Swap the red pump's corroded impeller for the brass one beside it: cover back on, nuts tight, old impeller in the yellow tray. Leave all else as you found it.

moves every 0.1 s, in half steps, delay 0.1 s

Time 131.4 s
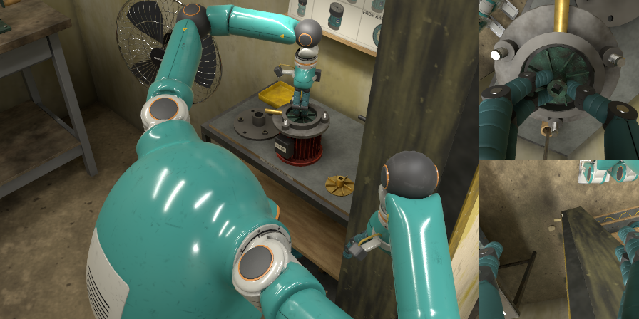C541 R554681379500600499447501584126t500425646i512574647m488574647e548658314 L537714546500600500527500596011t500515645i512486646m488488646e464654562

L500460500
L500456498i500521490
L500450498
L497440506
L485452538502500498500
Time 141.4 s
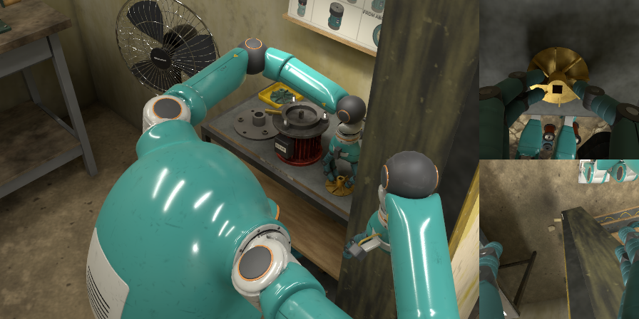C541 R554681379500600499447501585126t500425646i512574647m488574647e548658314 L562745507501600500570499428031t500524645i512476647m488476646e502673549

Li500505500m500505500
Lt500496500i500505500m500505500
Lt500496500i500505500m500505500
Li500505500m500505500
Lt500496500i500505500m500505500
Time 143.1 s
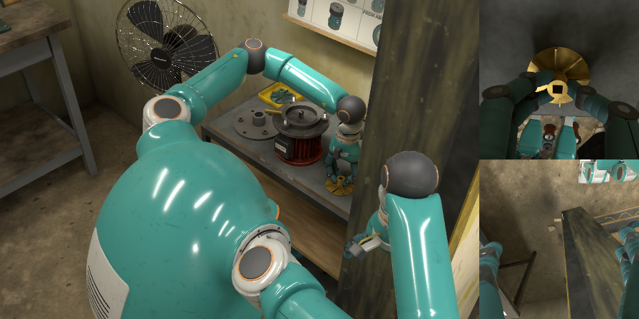C541 R554681379500600499447501584126t500425646i512574647m488574647e548658314 L562745507500600500570500428011t500515644i512486646m488488646e502673549

L500460500
L500436500e496458497
L500416500
L500402500
L500396500
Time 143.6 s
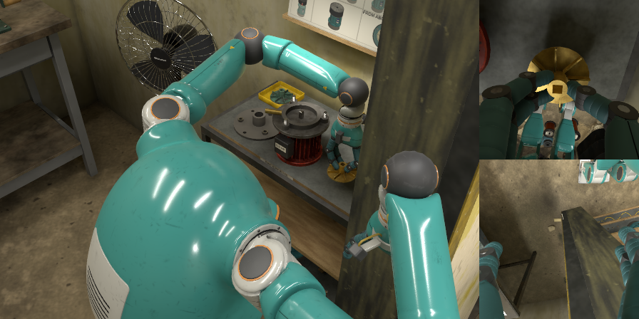C541 R554681379500600499447501585126t500425646i512574647m488574647e548658314 L562727507501600500570499428011t500515644i512486646m488488646e500663549

L500392502
L497394506
L483406525
L469424549
L455454569
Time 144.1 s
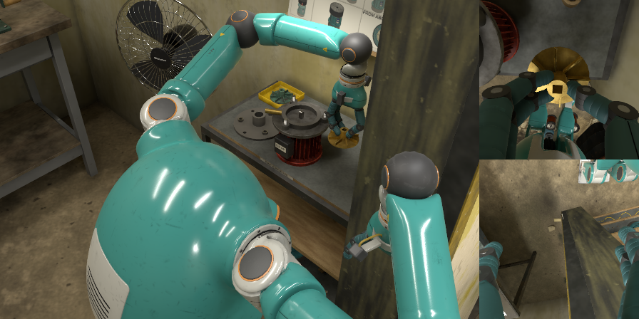C541 R554681379500600499447501584126t500425646i512574647m488574647e548658314 L558701513501600500570499428011t500515644i512486646m488488646e494652550

L447482584
L444498590e422498537
L444498588
L444498586
L447504582
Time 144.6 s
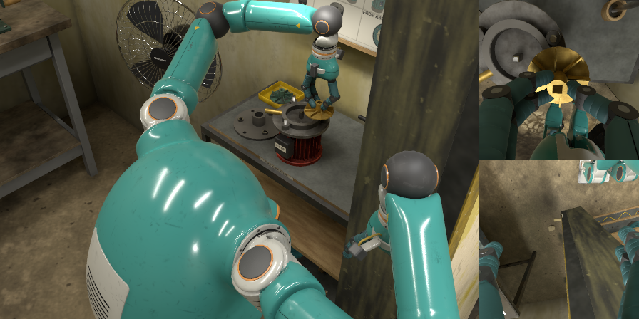C541 R554681379500600499447501585126t500425646i512574647m488574647e548658314 L543699536501600500570499428011t500515644i512486646m488488646e473652560

L461514562
L475524538
L489532516
L497532506
L500520500
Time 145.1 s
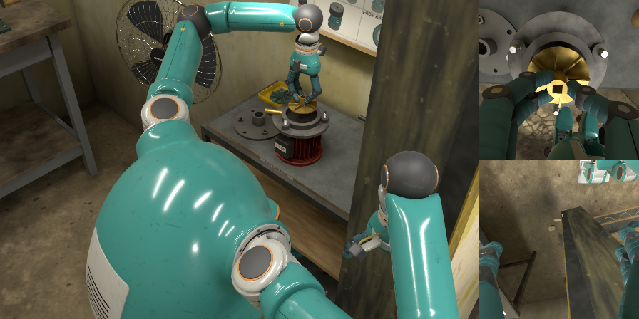C541 R554681379500600499447501585126t500425646i512574647m488574647e548658314 L537705546501600500570499428011t500515644i512486646m488488646e464656563

hold
L500498498500498500500
hold
hold
L498506498500504500500
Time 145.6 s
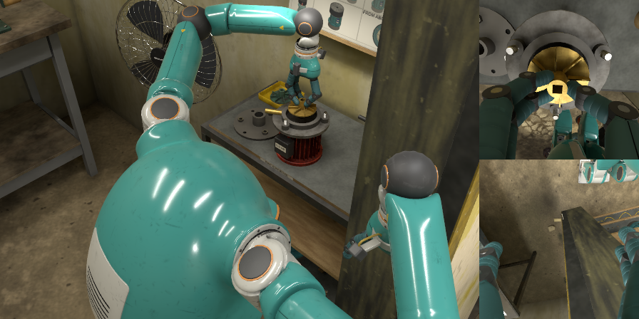C541 R554681379500600499447501584126t500425646i512574647m488574647e548658314 L537706546501600500570500429011t500515644i512486646m488488646e464656563

L496512497500508502500
L496514497
L498514498500502500500
L498514500
L498518500
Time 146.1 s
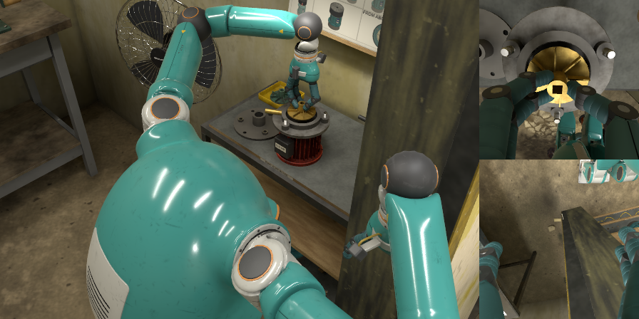C541 R553681379500600499447501584126t500425646i512574647m488574647e548658314 L536709545501600500568500426010t500515644i512486646m488488645e464657563

L500524500
L500524500
L498518500
hold
hold
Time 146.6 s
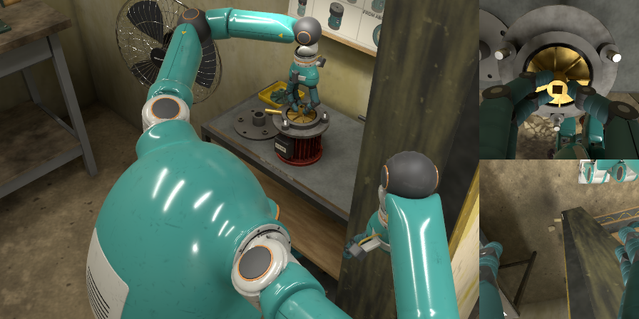C541 R554681379500600499447501585126t500425646i512574647m488574647e548658314 L536712545501600500568500426010t500515644i512486646m488488645e464658563

hold
L498514500
L498522500
L498526500
L498526500
L498520500
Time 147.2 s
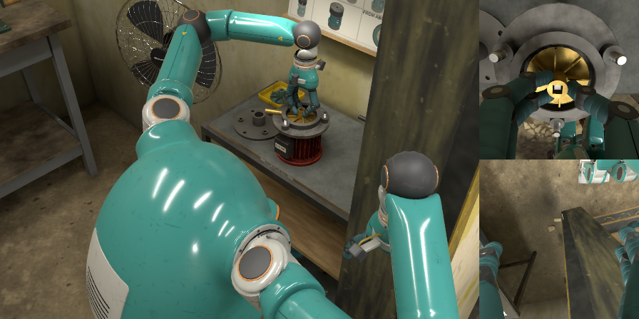C541 R553681379500600499447501585126t500425646i512574647m488574647e548658314 L536715545501600500568500426010t500515644i512486646m488488645e464659564

hold
hold
L498508500
L498498500
L498496500
L498498500
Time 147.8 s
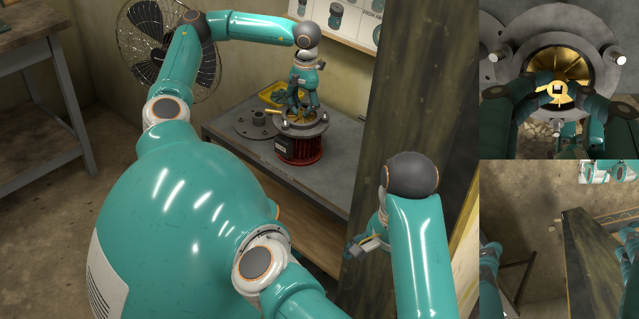C541 R554681379500600499447501585126t500425646i512574647m488574647e548658314 L536714545500600500567500426010t500515644i512486646m488489645e464659564

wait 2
Lt500482492i500515494m500513495
Lt500494498i500505499m500505499
Lt500501500i500499500m500499500
Lt500502500i500498500m500498500
Lt500503499i500497499m500497499
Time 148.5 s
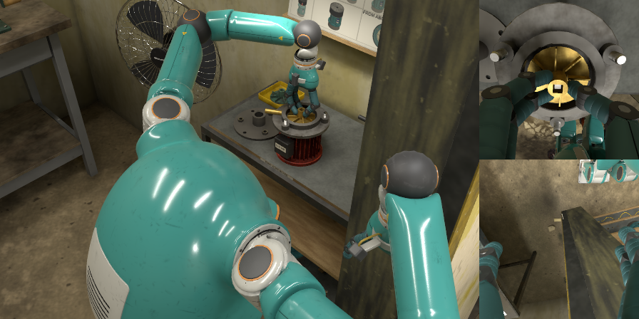C541 R554681379500600499447501584126t500425646i512574647m488574647e548658314 L536714545500600500568500426015t500517645i512484647m488487646e464659564

Lt500503499i500496499m500496499
Lt500508500i500491500m500490500
Lt500506501
Li500495501m500493501
Lt500502501
